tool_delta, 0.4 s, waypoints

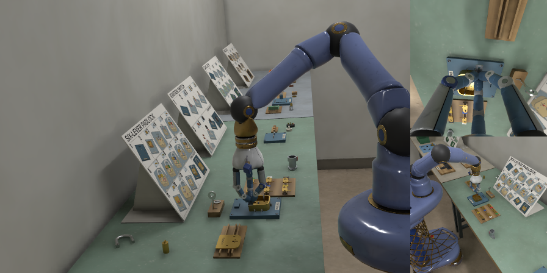R 71 555 1327, -1 100 0, -82 -1 57, 1, tips 0 -8 146, 7 4 147, -8 4 147. Base. Camera 617, -3 27 96, 99 10 0

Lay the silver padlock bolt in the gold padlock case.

R458504504500500502499t500503499i497498498m503498498 B500500500
